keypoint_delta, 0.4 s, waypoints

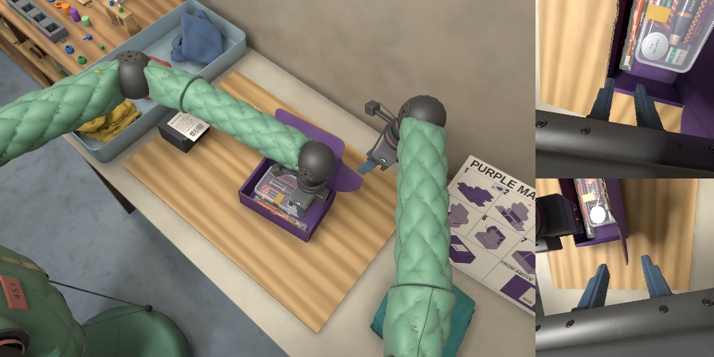R 229 834 501, -30 95 9, 52 8 85, 44. L 84 961 438, -4 100 -8, 55 9 83, 28. Base. Camera 1108, -1 88 48, 100 1 0

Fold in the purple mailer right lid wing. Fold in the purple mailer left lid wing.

R495521502499500499499500499 L455396571519500494514500486 B500500500
